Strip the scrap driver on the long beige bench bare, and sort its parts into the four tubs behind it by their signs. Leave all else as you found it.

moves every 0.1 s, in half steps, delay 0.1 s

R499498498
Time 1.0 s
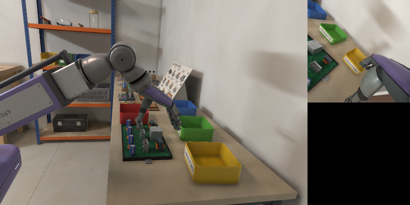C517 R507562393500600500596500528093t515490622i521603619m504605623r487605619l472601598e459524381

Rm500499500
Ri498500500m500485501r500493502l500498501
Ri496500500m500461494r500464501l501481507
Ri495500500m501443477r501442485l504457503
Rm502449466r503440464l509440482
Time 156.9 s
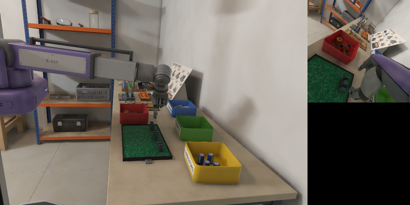C517 R506585477500600500494500600031t515513622i515582623m506536586r491531578l481532570e487535450

R492552492498482501500
R497536497
R497518499
hold
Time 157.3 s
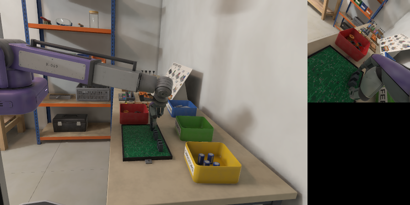C517 R505595476500600500483500598031t515513622i515582623m506536586r491531578l481532570e488541450

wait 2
R500498500
hold
R499498503
hold
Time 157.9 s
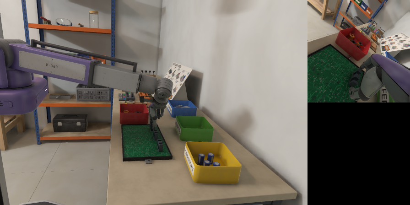C517 R505596476500600500483500599031t515513622i515582623m506536586r491531578l481532570e488542450

hold
R499498498
hold
Rt500503500i500496500
Rt500505500i500495500
Ri500495500
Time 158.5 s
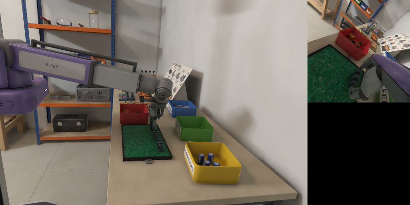C517 R505596476500600500483500599027t515515622i515579623m506536586r491531578l481532570e488542451

Ri500495500
Ri500495500
Rt500501500i500495500
Rt500502500i499500500
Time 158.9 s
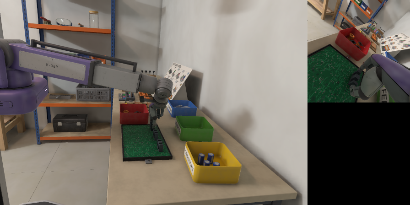C517 R505596476500600500483500599022t515518622i515574623m506536586r491531578l481532570e488542451

Rt500503500
Rt500504500
Rt500505500
Rt500507498i501490499
Rt501522493i503474495m500499497r500499497l501500498
Rt504535486i506461488m501498496r500499496l502499496
Rt504539483i507458485m501498496r500499496
R499496498i507458485m500498496r500499496l502500496
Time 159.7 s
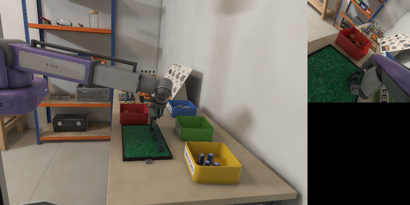C517 R505596476500600500483500599017t515522622i515572623m506535584r491531576l482532568e488542451

R499492498m500498496r500499496l502500496
R499490498i507458484m500499496r500499496l501500496
R498486501m500499496r500499496l501499496
R498476501m500499496r500499496l501500496
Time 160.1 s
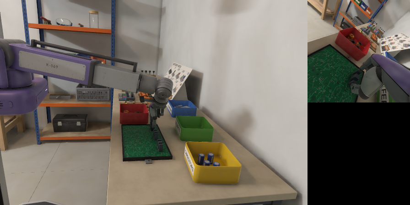C517 R505595476500600500483500599015t516522622i515573623m507533579r491529571l483531562e488541451

R499466498500502500500m500499496r500499496
R513456499500508500500t505539482m500499496r500499496l500500497
R536440503500516500500m500500496r500500496l500500498
R561438507500522500500
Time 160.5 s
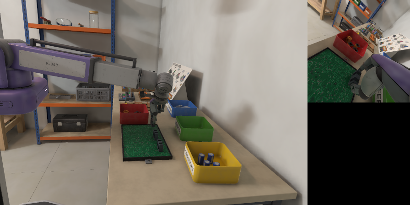C517 R507587476500600500487500599014t515522622i515573623m507532574r492528567l483531558e490533451

R584452511500528500500
R598472512500532500500m500501498r500500497
R605486513502532499500
R607496512501532497500
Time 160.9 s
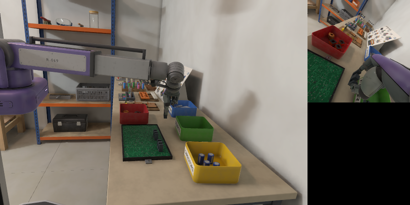C517 R523579478499600500505500600015t515523622i515573623m507532571r492528565l483531557e500528451

R607506512499532498500
R602520512499532498500
R598538512501532497500
R577554509501528497500
